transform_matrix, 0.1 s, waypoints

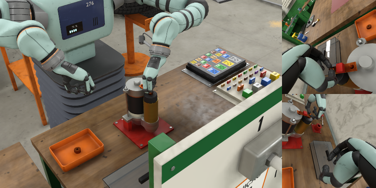R 446 -219 252, 0 0 -100, 76 65 0, 6, tips 14 26 91, 15 52 91, 5 37 62. L 489 -3 187, 1 0 -100, -50 86 0, 0, tips 15 -29 91, 16 -48 93, 5 -36 62. Base. Camera 1133 -520 795, -64 48 -60, 62 79 -3
right matrix: -0.646 0.764 0.000 0.446 0.764 0.646 0.003 -0.219 0.003 0.002 -1.000 0.252; gripper: 0.006; thumb: 0.014 0.026 0.091; index: 0.015 0.052 0.091; middle: 0.005 0.037 0.062
left matrix: -0.864 -0.504 0.006 0.489 -0.504 0.864 -0.002 -0.003 -0.004 -0.004 -1.000 0.187; gripper: 0.000; thumb: 0.015 -0.029 0.091; index: 0.016 -0.048 0.093; middle: 0.005 -0.036 0.062
base: 0.000 0.000 0.000

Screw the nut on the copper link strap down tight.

right matrix: -0.642 0.766 0.003 0.446 0.766 0.642 0.005 -0.218 0.002 0.006 -1.000 0.253; index: 0.015 0.052 0.092; middle: 0.005 0.037 0.061
left matrix: -0.866 -0.500 0.005 0.489 -0.500 0.866 -0.001 -0.002 -0.003 -0.003 -1.000 0.186; thumb: 0.015 -0.031 0.089; index: 0.015 -0.044 0.090
